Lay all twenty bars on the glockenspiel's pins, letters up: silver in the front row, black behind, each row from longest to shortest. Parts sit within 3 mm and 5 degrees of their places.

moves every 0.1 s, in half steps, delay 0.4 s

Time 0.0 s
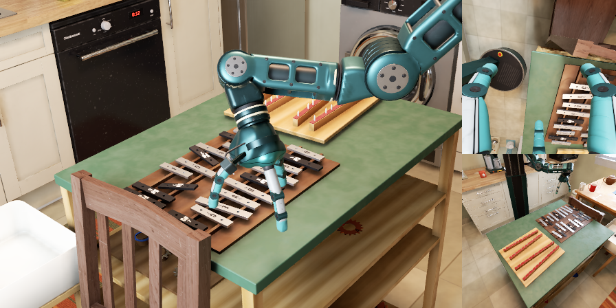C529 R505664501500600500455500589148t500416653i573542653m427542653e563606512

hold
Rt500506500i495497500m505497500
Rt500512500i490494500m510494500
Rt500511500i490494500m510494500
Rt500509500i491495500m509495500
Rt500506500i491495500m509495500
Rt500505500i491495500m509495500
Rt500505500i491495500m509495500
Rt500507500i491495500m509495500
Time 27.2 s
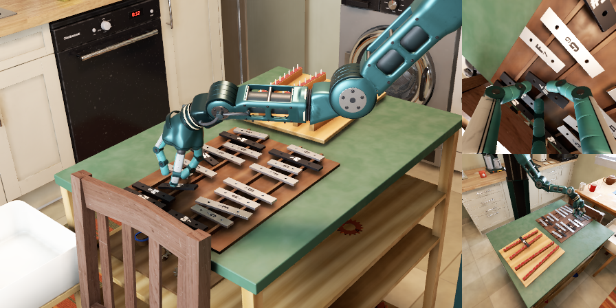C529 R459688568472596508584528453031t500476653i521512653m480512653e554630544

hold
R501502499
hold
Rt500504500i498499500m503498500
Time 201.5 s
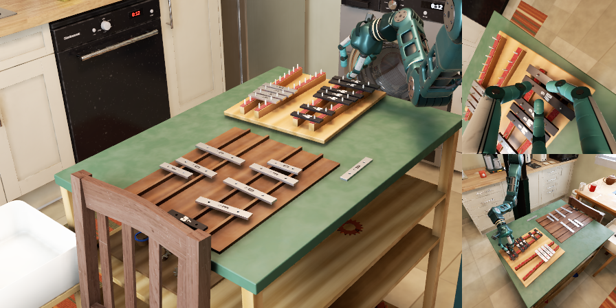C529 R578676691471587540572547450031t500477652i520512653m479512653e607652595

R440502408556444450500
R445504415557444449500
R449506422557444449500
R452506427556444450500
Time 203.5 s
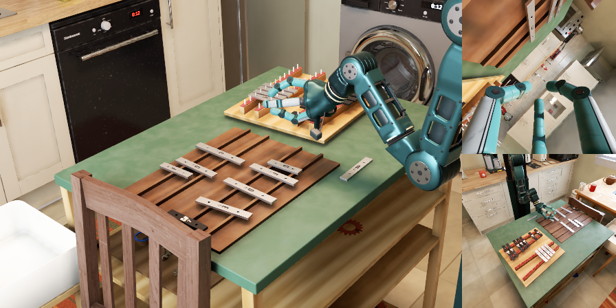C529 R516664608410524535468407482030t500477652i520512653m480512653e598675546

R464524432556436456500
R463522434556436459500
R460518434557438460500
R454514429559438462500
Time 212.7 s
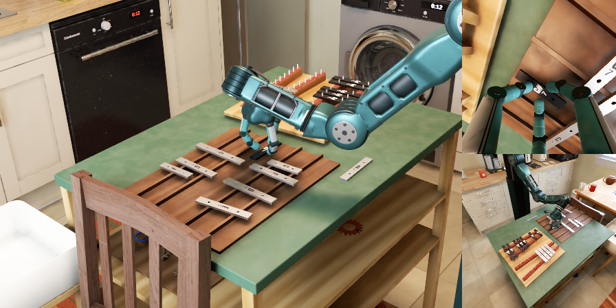C529 R513693611508598519441520422030t500478653i520512652m479512652e556655559

R506480500500452494500
R504486498504436501500
R504486498509430517500t500500501
R507488498506450541500
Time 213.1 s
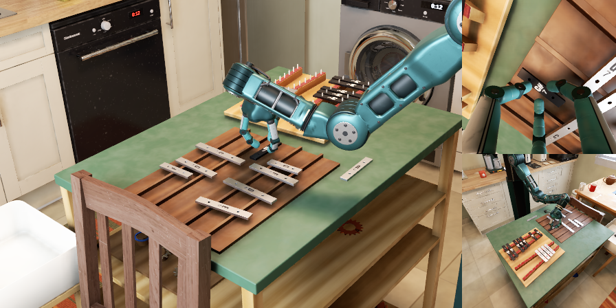C529 R513691611507598519446520418030t500477652i521512653m480512653e556655559

R506494500494490567500
R501500499477522579500
R495500493464536578500
R491496489457542574500
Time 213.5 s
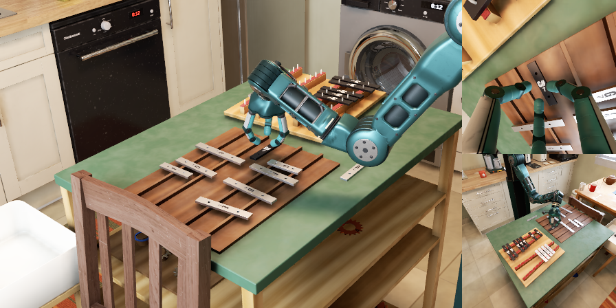C529 R513688611490597523486522403030t500477652i520512653m480512653e567663555

R488488489453546570500
R488480492450548568500
R490474496448548564500
R492474500445548561500
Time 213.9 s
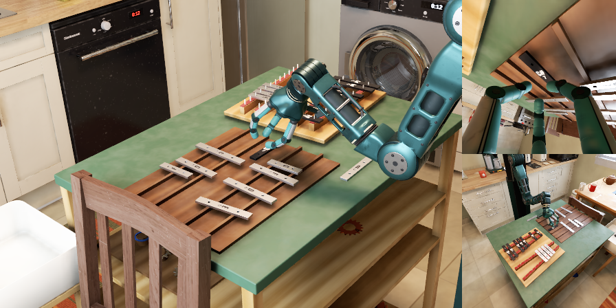C529 R512687610447584514469497405030t500477653i520512653m480512653e584671552

R493476505441548557500
R499482507438548554500
R505486512436550550500
R509494514432550546500
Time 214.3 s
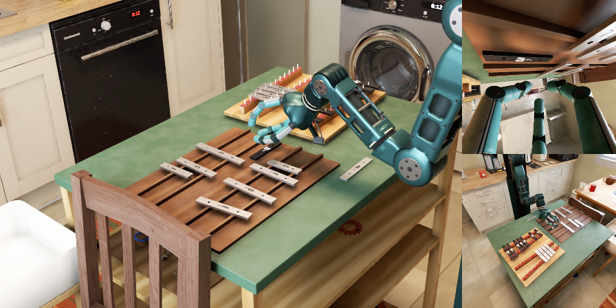C529 R508681608414548515454439435030t500477653i520512653m480512653e592674549

R514502515431548543500
R516510515428548541500
R519514515425548538500
R518516513424548534500
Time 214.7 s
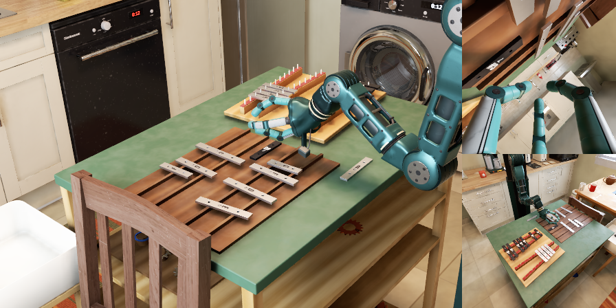C529 R508677610408523533472405488030t500477653i520512653m480512653e596675546

R518518510424546531500
R513518506421544531500
R509514505419542530500
R504508504419540527500
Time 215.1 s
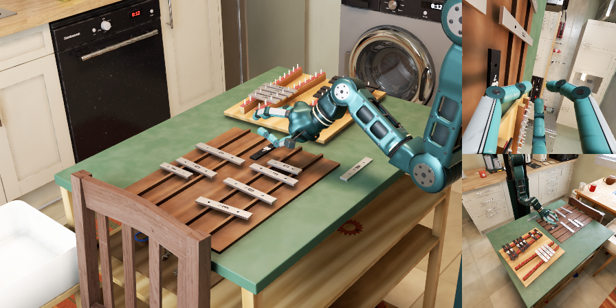C529 R512679614418521554507411545030t500477653i520512653m480512653e599675544

R497502500418538525500
R493498496415536523500
R491496492412532520500
R491496489410528516500
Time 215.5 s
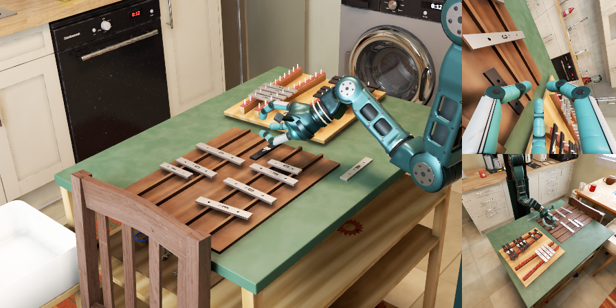C529 R514682615431539561544455578030t500477653i520512653m480512653e600675545

R494498489408526509500
R495502488408522500500
R498508490409518491500
R496512496419504476500
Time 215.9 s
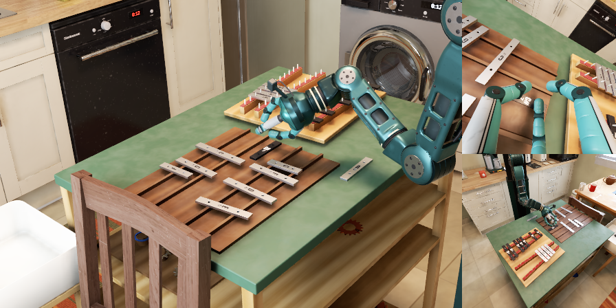C529 R513683614437561548565508576030t500477653i520512653m480512653e596674550

R493514502441484461500
R493512505471466460500
R494510503497454473500
R496510502509454487500
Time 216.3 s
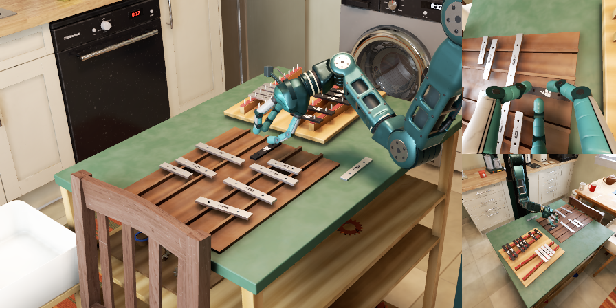C529 R512684610444583502577552537030t500477653i520512653m480512653e591671561

R499510501510464498500
R500508503506478503500
R500504503501490501500
hold
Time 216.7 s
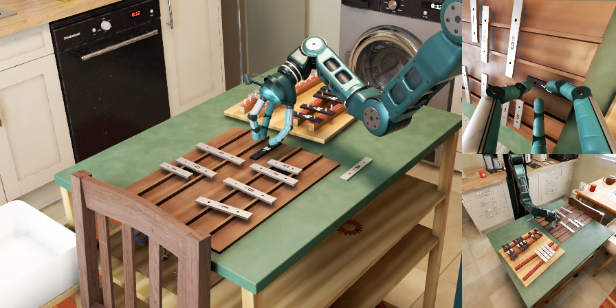C529 R512687610469592476577540550030t500477653i520512653m480512653e579659578

hold
hold
R501512499501502499500
R501524499
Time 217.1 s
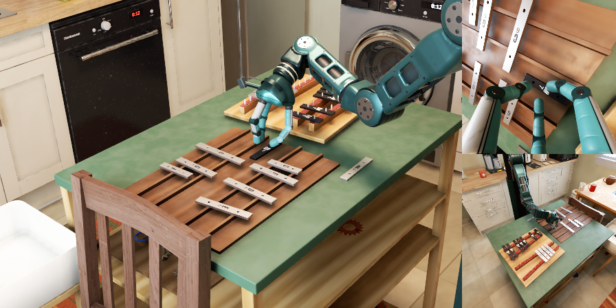C529 R512689611472592474569538562030t500477653i520512653m480512653e576655582

R501526499
R500520500
R500510500
hold
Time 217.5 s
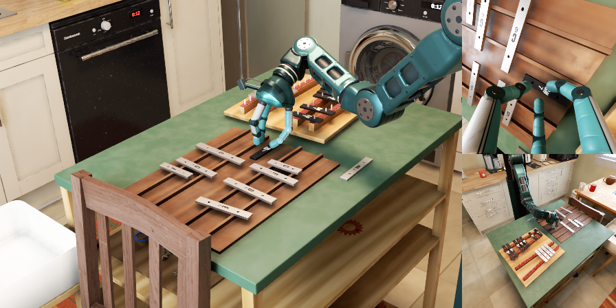C529 R512689611472593475569537562030t500477653i520512653m480512653e576655582

hold
Rt500506500i496497500m505497500
hold
Rt500506500i496497500
Rt500506500i496497500m505497500
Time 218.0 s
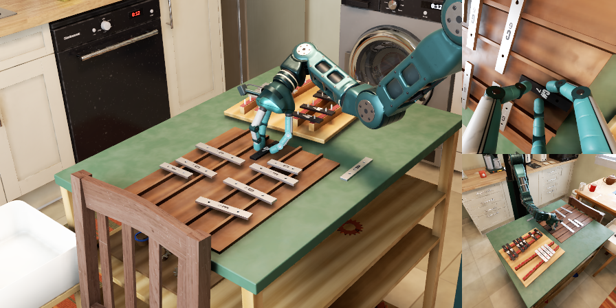C529 R512693610472593475569537562030t500477653i520512652m480511653e576656581

Rt500506500i500500499m501500500
Rt500506500i501500500
Rt500506499
Rt500506499
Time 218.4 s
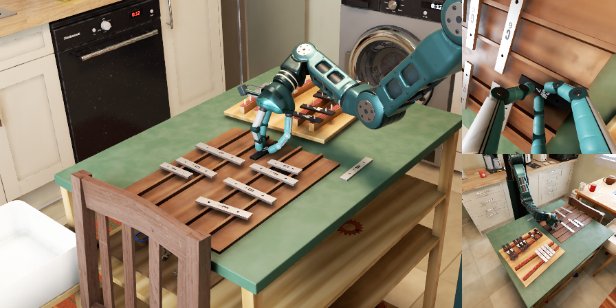C529 R512694610472593475569537562020t500483653i517510653m484509653e576656581

Rt500506500
Rt500501499i497499499m503498498
Rt500503497i492496496m508495496
hold
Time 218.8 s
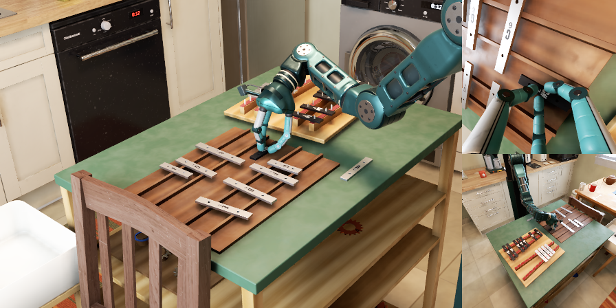C529 R512694610472593475569537562015t500491653i517510653m485509653e576656581

Rt500504498i492496497m508495497
Rt500503499i492495497m509495496
Rt500503499i491495496m510494495
Rt500503499i490494495m511494494
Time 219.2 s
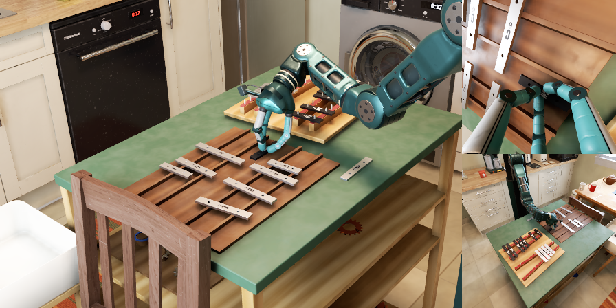C529 R512694610472593475569537562010t500494651i516509652m486508652e576656581

Rt500503499i489493495m512493494
Rt500503499i488493494m513492493
Rt500503498i487492493m514492492
Rt500503498i486492492m516491491
Rt500503498i485491491m517490490
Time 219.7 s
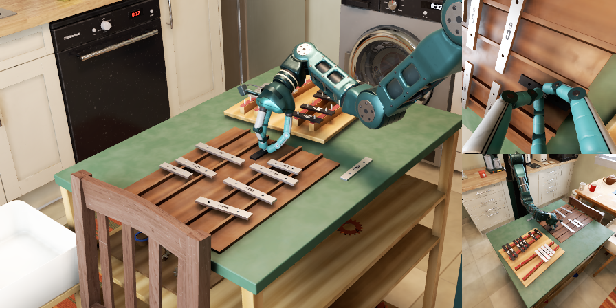C529 R512693610472593475569537562005t500500648i515508652m487508652e576656581

Rt500503498i483490490
Rt500503498m519489489
Rt500503498i481489489m520489488
Rt500503498i480489488m521488487
Rt500503498i479488487m522488486
Rt500503498i479488486m522487485
Ri478487485m523486484
Rt500502498i477487484m524486483
Rt500502499i476486484m525485483
Rm525485482
hold
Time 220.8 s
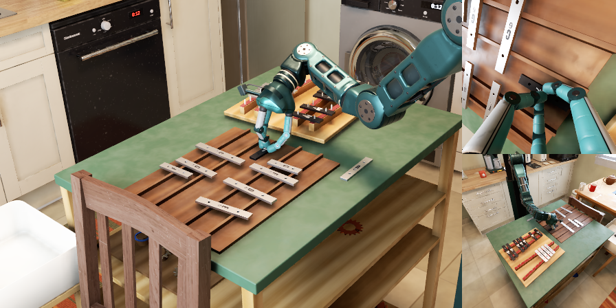C529 R512693610472593475569537562009t500507644i515508652m487508652e576656581

hold
R500486500
R503466503
R512446514501504501500i475486483
R525438526500512500500
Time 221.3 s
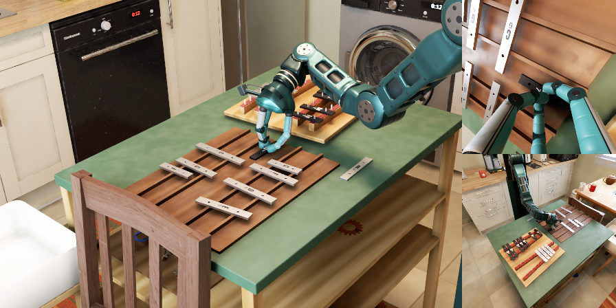C529 R512693610472593475569537562011t500510643i515508652m487508652e576656581

R543444544500534500500
R558456561500556500500
R564472566501566501500
R561486563501570501500
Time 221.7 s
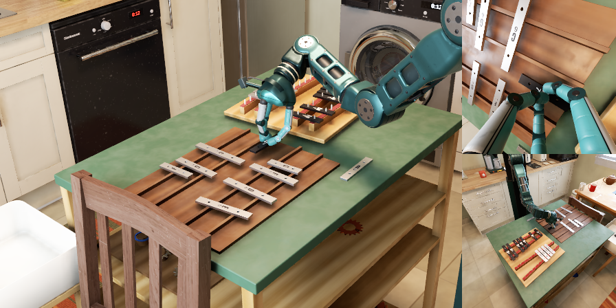C529 R513687612472593476570537561011t500510643i515509652m487508652e577655582

R558494558501572501500
R554498557501570501500
R555500558501570501500
R555502558503570500500
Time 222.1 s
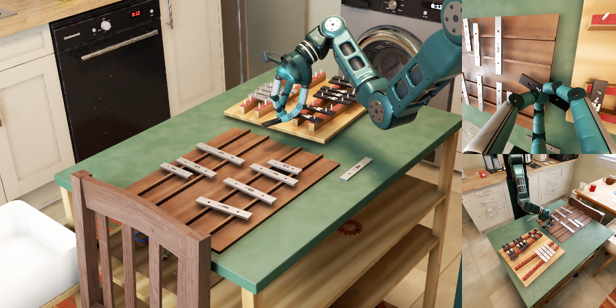C529 R524677624465593488587537533011t500510643i515508652m487508652e585658583

R555502558503568500500
R553500558503562500500
R548502554501550499500
R542504546501540499500
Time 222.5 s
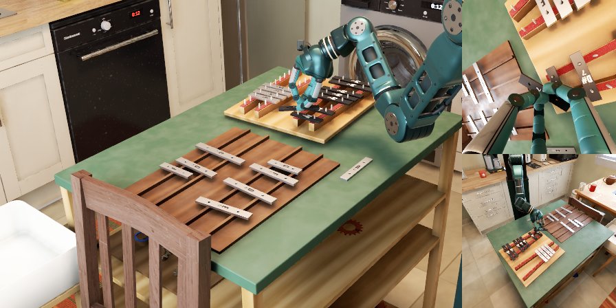C529 R536676637463592508591538484011t500510643i515508652m487508652e593664577

R530510532503526500500
R516516518501514501500
R506512508500508500500
hold
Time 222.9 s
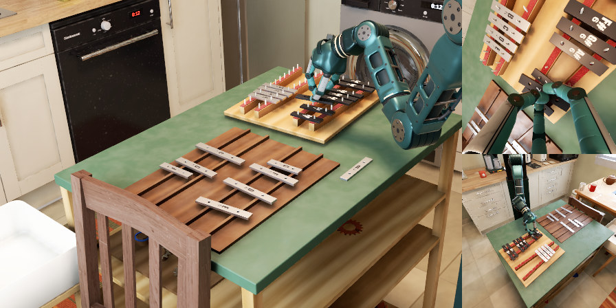C529 R548677650470592524575539446011t500510643i515509652m487508652e595666574

hold
hold
R500504500500496497500
R500510503
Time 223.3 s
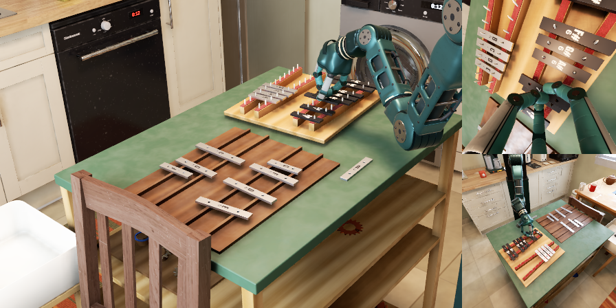C529 R553679655473592528566539436011t500510643i515509652m487508652e596667573

R500510503499498499500
R500510500
R500510500
R500512500
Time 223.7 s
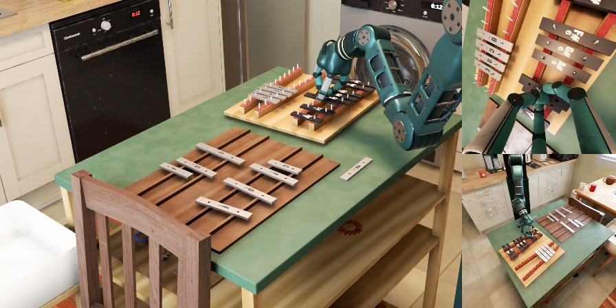C529 R553679655474592528567539437011t500510643i515509652m487508652e596666573

R501512499
R501512499
R500506500
hold
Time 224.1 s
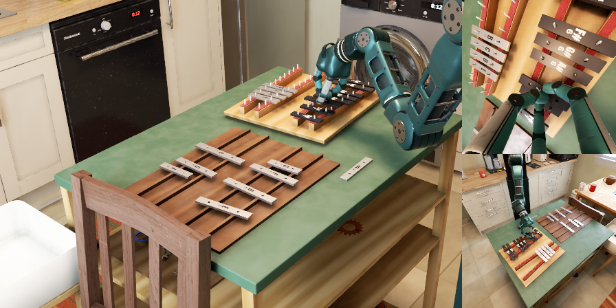C529 R553682656474593527568538437011t500510643i515509652m487508652e596667573

hold
Rm525486483
R500500500t500494502i482490488m518490488
Rt500479509i495497496m504498496
